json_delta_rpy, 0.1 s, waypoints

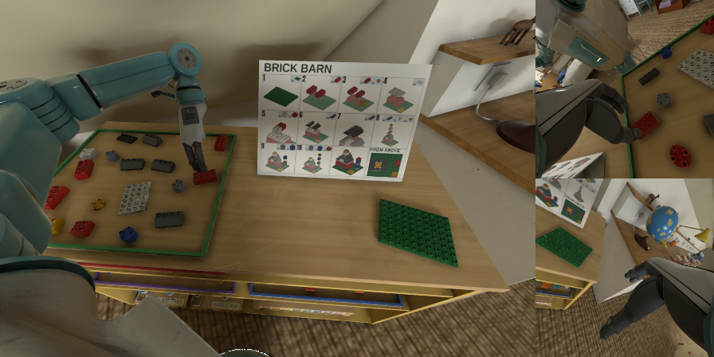R 455 -355 199, 0 0 -100, 100 0 0, 96, tips 15 -12 123, 21 106 124, 4 106 125. L 465 400 84, 0 0 -100, 69 72 0, 43, tips 15 -18 125, 21 -76 125, 4 -76 125. Base. Head 32 49. Camera 229 41 457, 56 35 -76, 53 -85 0

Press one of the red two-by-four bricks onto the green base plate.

{"left": {"position": {"x": -0.3, "y": -1.7, "z": -43.5}, "grip": 0.44, "thumb": {"thumb_x": 0.0, "thumb_y": -0.5, "thumb_z": -0.2}, "index": {"index_x": -0.1, "index_y": 0.7, "index_z": 0.0}, "middle": {"middle_x": 0.0, "middle_y": -0.2, "middle_z": 0.1}}, "base": {"forward": -0.1, "left": 0.3, "turn_left": 0.0}, "head": {"pan": -0.3, "tilt": 0.0}}
